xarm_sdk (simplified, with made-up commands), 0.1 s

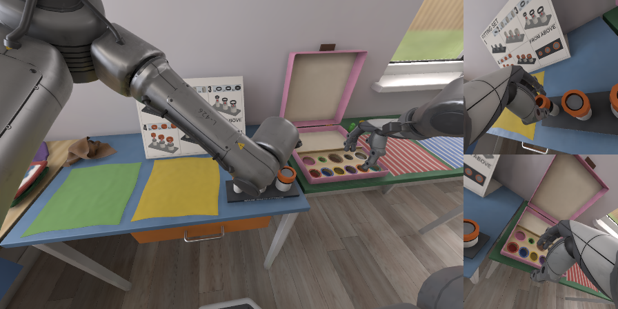R 444 -421 917, 0 0 -100, 99 -17 0, 60, tips 12 13 134, 26 89 135, 7 89 136, -11 44 71. L 482 -88 849, 1 3 -100, -90 -43 -2, 28, tips 15 -28 134, 25 -71 135, 4 -74 135, -11 -46 60. Base. Head -8 42. Camera 136 -15 1249, 74 -10 -67, -14 -99 0
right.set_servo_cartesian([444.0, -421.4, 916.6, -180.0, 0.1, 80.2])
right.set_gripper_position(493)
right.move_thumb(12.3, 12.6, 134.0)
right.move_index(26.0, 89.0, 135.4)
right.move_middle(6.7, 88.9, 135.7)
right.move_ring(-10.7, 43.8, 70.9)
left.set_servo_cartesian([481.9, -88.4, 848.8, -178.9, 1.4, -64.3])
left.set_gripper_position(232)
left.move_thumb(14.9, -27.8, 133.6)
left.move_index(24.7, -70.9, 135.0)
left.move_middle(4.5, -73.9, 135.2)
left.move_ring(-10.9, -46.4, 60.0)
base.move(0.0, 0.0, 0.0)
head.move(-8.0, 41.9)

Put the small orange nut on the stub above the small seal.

right.set_servo_cartesian([444.0, -421.2, 917.0, -180.0, 0.1, 80.2])
right.set_gripper_position(494)
right.move_thumb(12.0, 12.2, 134.5)
right.move_index(26.0, 89.3, 135.4)
right.move_middle(6.5, 89.3, 135.6)
right.move_ring(-11.2, 43.0, 70.6)
left.set_servo_cartesian([481.1, -86.9, 847.0, -178.9, 1.4, -74.2])
left.set_gripper_position(108)
left.move_thumb(16.8, -70.5, 114.7)
left.move_index(22.9, -49.9, 127.0)
left.move_middle(5.4, -50.7, 124.9)
left.move_ring(-10.9, -46.5, 59.9)
head.move(-7.8, 41.8)
